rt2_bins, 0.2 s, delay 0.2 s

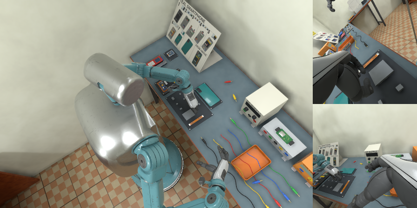R 268 -325 226, 0 82 -57, 100 0 0, 96, tips 15 -12 123, 21 106 124, 4 106 125. L 389 -17 37, -1 -3 -100, 2 100 -3, 6, tips 17 -32 107, 18 -63 108, 6 -43 74. Base. Camera 98 -472 1224, 10 46 -88, 84 -52 -17

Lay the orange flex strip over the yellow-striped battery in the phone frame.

0 128 128 128 128 128 128 0 128 128 128 128 128 128 128 128 128 125 113 124 128 128 129 239 128 128 128 128 128 128 128 128 128 128 128 128
